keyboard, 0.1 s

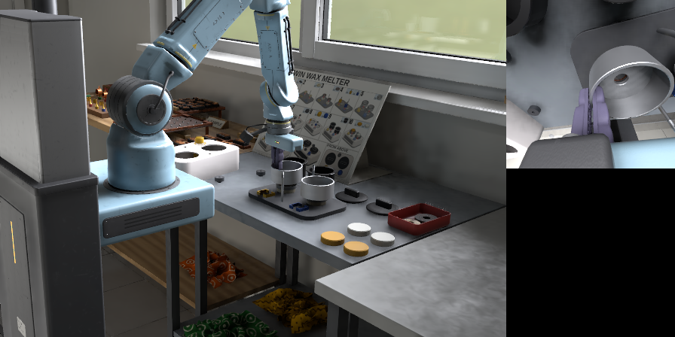R 72 480 1607, 0 100 1, 62 1 -78, 3. Base. Camera 556, 1 29 96, 100 -2 0

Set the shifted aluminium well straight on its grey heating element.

> a1 k1 x3
